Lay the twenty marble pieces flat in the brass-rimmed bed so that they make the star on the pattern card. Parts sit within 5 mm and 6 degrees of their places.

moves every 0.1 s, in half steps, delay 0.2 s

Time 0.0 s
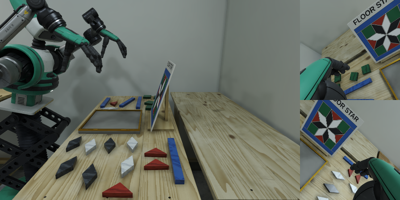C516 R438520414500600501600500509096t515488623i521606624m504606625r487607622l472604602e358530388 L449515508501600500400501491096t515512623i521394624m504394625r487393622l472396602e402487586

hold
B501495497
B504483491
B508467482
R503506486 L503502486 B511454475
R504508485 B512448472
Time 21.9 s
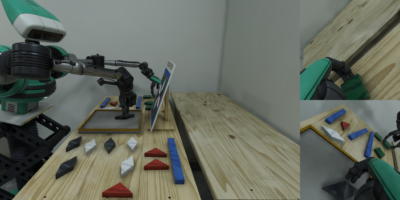C516 R467579470500600501500499600043t515518624i524576626m507576625r490540565l478540558e414513387 L512584572500600500401500517049t515486624i524422625m507422625r490460559l479460553e405529594

R453474432500468500500e464484462 L465460429500496500500r500499499l500499499e487476511
R444476420500464500500t500498500l500499501e456490456 L458464413500494500500e492480506
R437484409500462502500e450492452 L452474399500494502500e498486501
R436490405498460501500e446494453 L451476394r499499499e505488495
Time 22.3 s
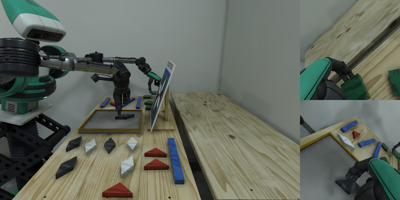C516 R460573459500600501481499598047t515516624i524577626m507578625r490541566l479540559e409510381 L506575560500600500401500515049t515486624i524422625m507422625r490459557l478459552e403525595

R434496402498460501500 L449484392500496502500e513490489
R434500402498460501500 L451486392500496500500e521490481
R434504402498460501500 L450492390500496500500e527492474
R436508403498460501500 L449494392500496500500e531492469
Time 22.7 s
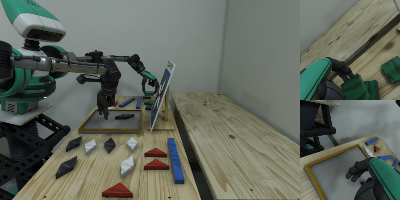C516 R447571439500600501455500589048t515515624i524578626m507579625r490540566l478539559e397510371 L497571538500600500401500511049t515486624i524422625m507422625r490458557l478459551e404523595

R440514412498462501500e449508472 L449498392500494502500e537492460
R446518422498464501500e456506478 L449500392e541494453
R458518438500468502500 L449504392502496500500e543496447
R466520454500472502500 L451508394502496500500e545498439
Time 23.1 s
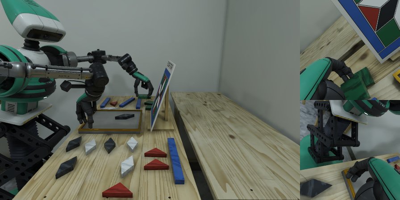C516 R435573420501600500432501573048t515515624i524578626m507579625r490540566l478539559e385514363 L486570516500600500400500507049t515486624i524422625m507422625r490458557l478459551e410521589

R479520470498478501500 L455510402500496500500e541498438
R487518480498484501500 L461512411500496502500e537502437
R492514490 L467514427500496500500e529502445
R495510495 L473516444500496500500e522504454
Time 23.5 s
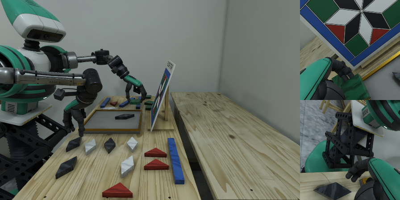C516 R429577411500600500420500560048t515515624i524578626m507579625r490540566l478539559e380516360 L477572494501600500400501504049t515486624i524422625m507422625r490458557l478459551e419520578

R499506498 L479518462e514506469
L486516474
R500500502 L493512486
L498508493500498500500
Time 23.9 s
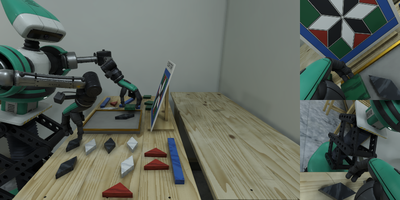C516 R428579410500600499419500558048t515515624i524578626m507579625r490540566l478539559e380516360 L472576483500600500400500502049t515486624i524422625m507422625r490458557l478459551e424521568

hold
L500502500
hold
hold
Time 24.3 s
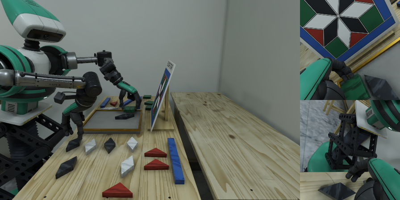C516 R428579410500600499419500558048t515515624i524578626m507579625r490540566l478539559e380516360 L471577482500600500400500501049t515486624i524422625m507422625r490458557l478459551e424522566

hold
R499510498 L500498498
R500520494 L501500496
R499526496e504498501 L501500496
R499524498e506494501 L500502498t502484498i500508499m499507499r500499499
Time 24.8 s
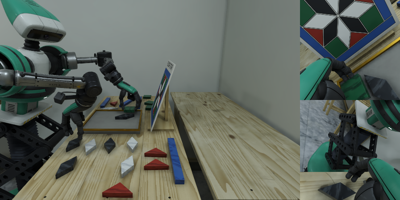C516 R428580410500600499419500558048t515515624i524578626m507579625r490540566l478539559e380516360 L471578482500600500400500501049t515486624i524422625m507422625r490458557l478459551e424522566

R500518500e506492501 L498506500
R500512500 L498514500
R500506500 L499516498
L499518496
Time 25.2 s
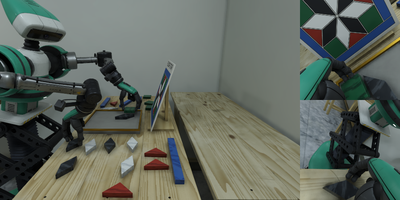C516 R428585409500600499419500558048t515515624i524578626m507579625r490540566l478539559e381516361 L472579481500600500400500501049t516486624i524422625m506422625r490458556l478459551e425523565

L499514496
L500508498
hold
Rt500503500i500496500m500497500 L500502502t501488499i499506499m500505499
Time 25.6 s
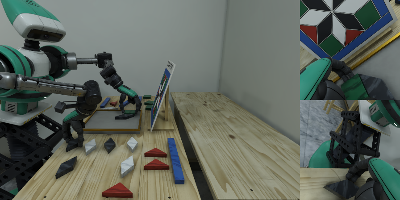C516 R428586409500600499419500558048t515515624i524578626m507579625r490540566l478539559e381516361 L471582481500600500400500501049t516486624i524422625m506422625r490457556l478459551e425525565

Rt500509500i500494500m500492500 Lt500496500i500502500m500502500
Rt500505500i500494500m500489500 Lt500501500i500499500m500499500
Rt500504500i500494500m500495500 Lt500501500i500499500m500499500
Rt500501500i500498500m500500499 Lt500502500i500498500m500498500
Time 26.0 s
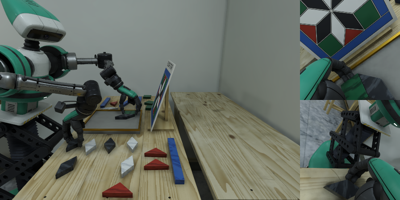C516 R428586409500600499419500558041t515519624i524574626m507575625r490540566l478539559e381516361 L472583481500600500400500501050t516486625i524422625m506422625r490457556l478459551e425525565

Rt501507499i500497499m500499499r500500499l501500499 Lt500502500i500498500m500498500
Rt501513497i499495498m499496498r500500497l501500497 Lt500503500i500497500m500497500
Rt501515496i499494498m499493498 Lt500502500i500497500m500497500r500502502l500501502
R500498502t501513497r500500497l501500497 L500496500t499501500r500502506l500501503
R500492502t501513497i499492498m500492498r500500497 L500488500t499500500r500500505l501503504
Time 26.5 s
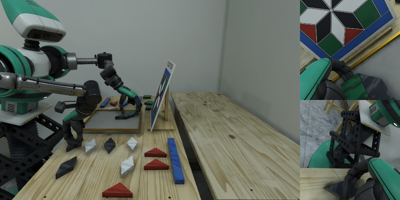C516 R428586409500600499419500558034t515522624i524571625m506571625r490540565l479539558e381516361 L471583481500600500400500501056t516490625i524418625m506418626r490457556l478459551e425525565

R500484502m500493498l501501498 L500480500r500500503l501501505
R501476504500504500500i499492499r500500497l500500498 L500474502r500500502
R503470511500508500500 L502468507r500500502l500500503
R508464527500518500500r500501497l500500498 L510456519500504500500r500500502e492476516
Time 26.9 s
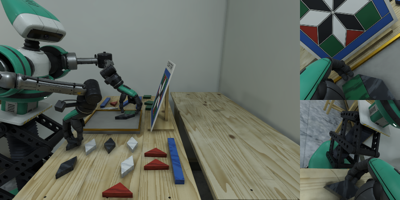C516 R428585410500600499419500558033t515523624i523571625m506571625r490540561l479539555e381516361 L472581481500600500400500501059t515490625i524416625m506416626r490459561l479461556e425524565

R513462545500528500500 L520450534500506500500t500502500i499497500m500497500r500500502
R520462565500538500500 L535456557500508500500r500500502l500500501
R525466581500544500500t500514497r500501498l500501499 L546474576500508502500i500498500
R530472592500546500500 L558490587498510501500r500501501
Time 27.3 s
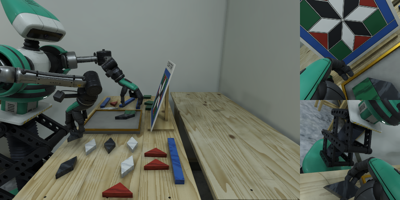C516 R430578415500600499427501568033t515523624i523571626m506571625r490541558l479539553e381513361 L474573484500600500400500503060t515491625i524416626m506416626r490459564l478461559e423520568

R530478599502548500500e530484518 L564506589498510500500r500501501e470506552
R532486601502550499500r499501499l500501499 L560520581500510498500
R530492599502550499500 L557526568500508498500
R528498590500546498500 L547530551500506500500
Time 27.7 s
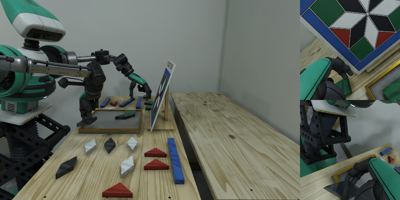C516 R436572433499600499452501588033t514523624i523571626m506571625r490542556l479540551e386509364 L485570501499600500401499510064t515492625i524414626m506414626r490460566l478461560e417521579

R525504581500542498500 L538528537500506500500
R520510565502536499500 L527526523
R514514549502530499500 L519520513
R510516532502522499500 L512514503
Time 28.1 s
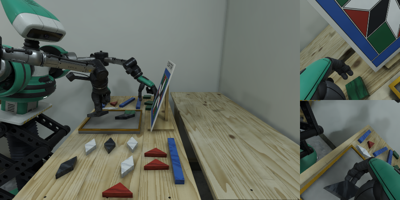C516 R441572452499600499483501598033t514523624i523570626m506571625r490542556l478541551e394504370 L495576513499600501401499515064t515492625i524414626m506414626r490460566l478461560e415524582

R505516520500516498500 L508508500
R502514509 L504504499
R501510504500504498500
R501506502
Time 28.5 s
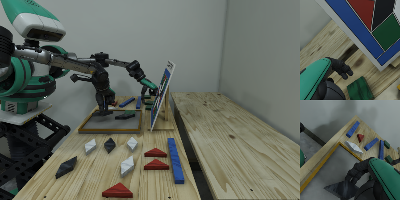C516 R444575460499600499500501600033t514523624i523570626m506571625r490542556l478541551e397502374 L498580514499600501401499516064t515492625i524414626m506414626r490460566l478461560e416525582

hold
hold
hold
R499500498504500501500 L500510500499502498500
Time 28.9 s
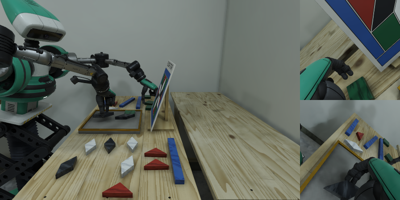C516 R444577461500600500501500600033t514523624i523570626m506571625r490542556l478541551e398502374 L498580514500600501401499516064t515492625i524414626m506414626r490460566l478461560e416526582

R497502495506500501500 L498520500
R497504495 L498526500
R499504498 L500524500
R500508500 L500520502
R500514500 L500514502
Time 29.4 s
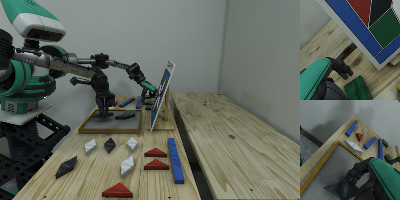C516 R444577460499600502502498600033t514523624i523570626m506571625r490542556l478541551e397504373 L498583514501600500401501517064t515492625i524414626m506414626r490460566l478461560e416527582

R500520500 L500508500
R500520502 Le502494499
R500516502
R500510500
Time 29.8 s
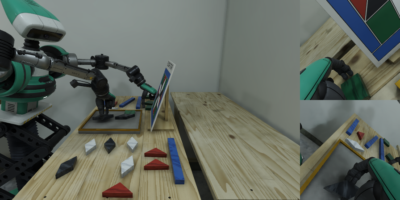C516 R444580460499600502501498600033t514523624i523570626m506571625r490542556l478541551e398504373 L498587515501600500401501517064t515492625i524414626m506414626r490460566l478461560e416529582

hold
R498500500t501510498i500495499m500495499 Lt500498500i500502500m500503500
Rt500503500i500498500m500498500 Lt500493500i500508500m500509500
Rt500499500i500501500m500501500 Lt500499500i500503500m500504500
